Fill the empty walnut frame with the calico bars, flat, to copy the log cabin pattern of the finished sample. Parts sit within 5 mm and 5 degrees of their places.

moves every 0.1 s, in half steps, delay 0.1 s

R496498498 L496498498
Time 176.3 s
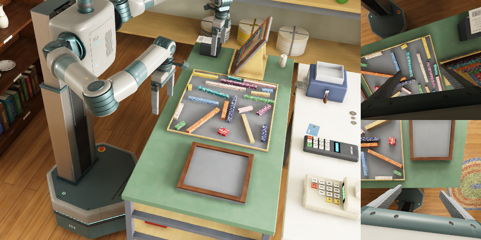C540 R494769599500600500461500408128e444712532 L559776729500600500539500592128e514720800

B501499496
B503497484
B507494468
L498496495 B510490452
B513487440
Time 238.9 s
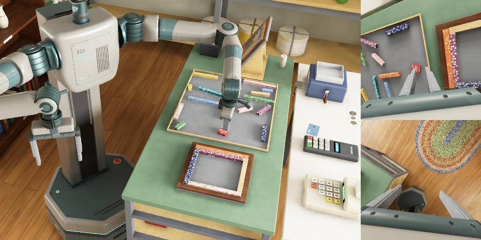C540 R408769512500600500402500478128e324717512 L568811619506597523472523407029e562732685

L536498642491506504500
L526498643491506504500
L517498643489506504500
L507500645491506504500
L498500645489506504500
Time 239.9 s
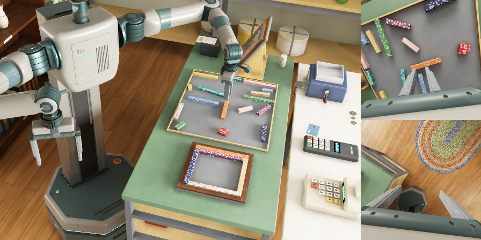C540 R408768512499600500402500478128e325717512 L571812677502600508462508408029e544731749

Re504508497 L448518633490506502500
L445530622490506502500
L447542610491506504500
L455548585494504504500
L467550560e454500537
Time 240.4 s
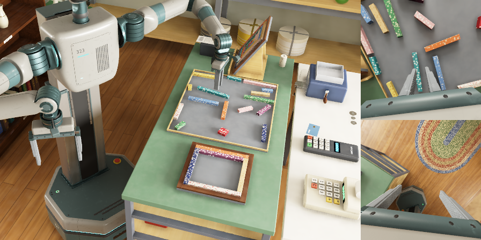C540 R408768512499600500402500478128e325718512 L561817702501600501458501409029e522730772

L480542535
L489526517
hold
hold
hold
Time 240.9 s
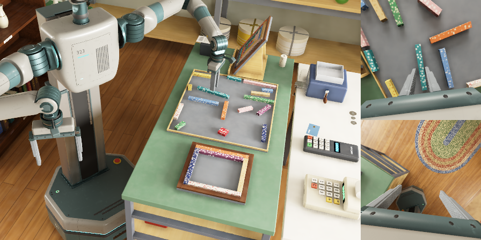C540 R408768512499600500402499478128e325719512 L558824708500600500458500409029e516730777

hold
hold
L498498499
hold
L496498498
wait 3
L498514499
L498530499
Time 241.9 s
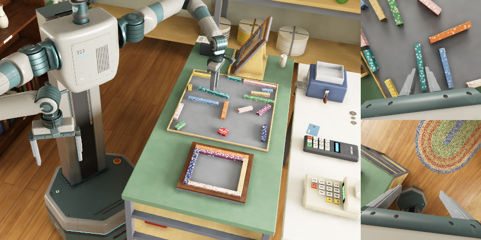C540 R408768512499600500402499478128e325719512 L557824708500600500458500409029e516730777

L500538500
L500532500
L500520500
hold
hold
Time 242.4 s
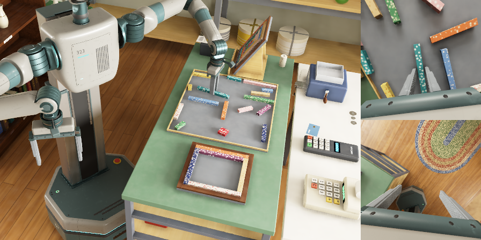C540 R408769512499600500402499478128e325719512 L557830707500600500458500409029e518730775

hold
L497498501500502500471
hold
hold
hold
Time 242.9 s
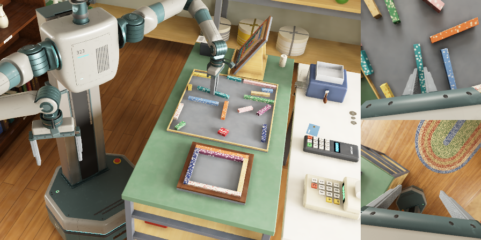C540 R408768512499600500402499478128e325719512 L557830707500600500457500410018e518730775

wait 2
L497482501
L498464499
L501442489
L503430472e506502496
L507428438500508500500e532510472
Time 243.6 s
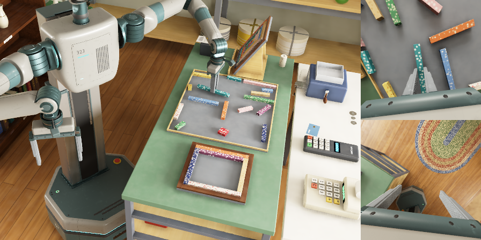C540 R408768512499600500402499478128e325719512 L557826707500600500457500410018e517729776

L510430409501516503500
L512444383502528505500
L512456367503536508500
L507472358502540510500
L502482355502542510500
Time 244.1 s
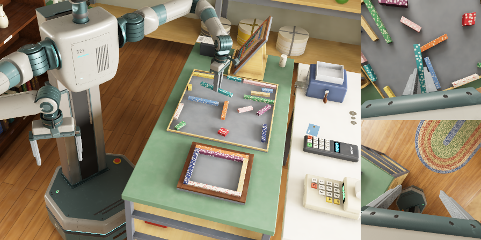C540 R408769512499600500402499478128e325718512 L560813690498600501446500416018e529731766

L497492355502542510500
L494494353502544510500
L490496351499542511500
L486496351499542511500e571500352
L480498353497542510500e559498353
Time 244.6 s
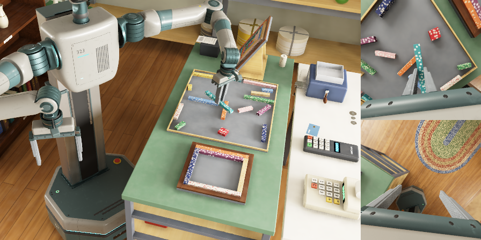C540 R408768512499600500402499478128e325718512 L561811660491599505424496435018e549732739

L478498354497542510500e550498348
L472498356496542512500e540502346
L470496357496542512500
L465496357496542512500
L461498357495542511500
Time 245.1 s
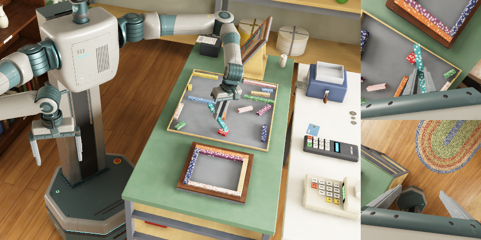C540 R408768512499600500402499478128e325718512 L557811630484598507409488461018e560732709

L455498358494542512500
L452498361494542512500
L447498361494542512500e487510350
L444502364494540512500e478512350
L440510366494540512500e470516352
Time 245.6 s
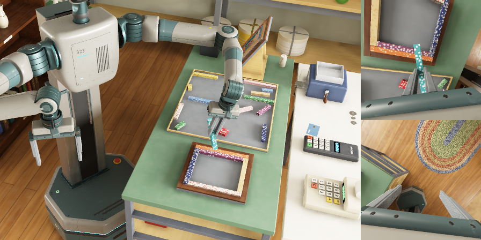C540 R408769512499600500402499478128e325718512 L549811601478597510403479489018e561734679

L438520370491540513500
L441532382492538512500
L446538399493532510500
L458544427495520506500
L472544454
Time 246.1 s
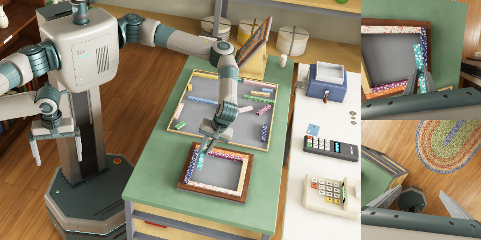C540 R408769511499600500402500478128e325718512 L537816575472595513406470517018e554739651

L487534478
hold
hold
hold
hold
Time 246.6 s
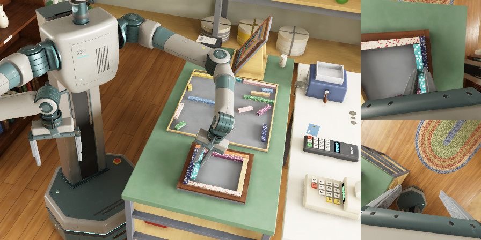C540 R408769512500600500402500478128e325718512 L534822568471595513407469521018e551743644

hold
hold
L500498504
hold
hold
L500496504
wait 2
L501498503
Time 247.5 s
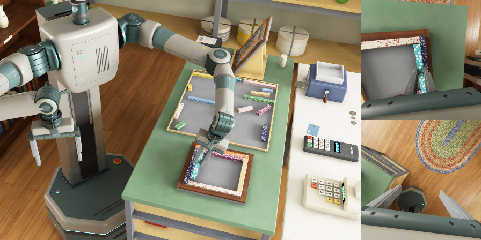C540 R408769512500600500402500478128e325718512 L534822569471595512407469521018e551743645

L501500503
L499508502
L497514501
L496514498
L496510495
L497506496497502501500
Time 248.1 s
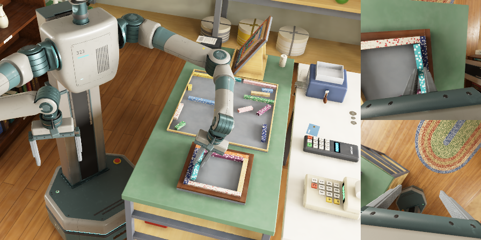C540 R408769512500600500402500478128e325718512 L534824568471595513407469521018e551744644

L498504499
L500508500495500502500
L501512503492500503500
L500514504492500503500
L500512504493500501500
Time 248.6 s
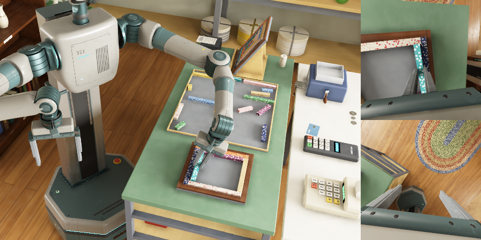C540 R408769512500600500402500478128e325718512 L534826567471595511408469522018e551745645

hold
hold
hold
hold
L501498503500500500511
hold
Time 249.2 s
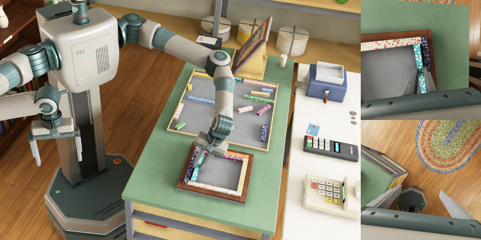C540 R408769512500600500402500478128e325718512 L534828568470595508408469523018e551746647

hold
hold
L494496504
L485494508
L482492509
L485494508
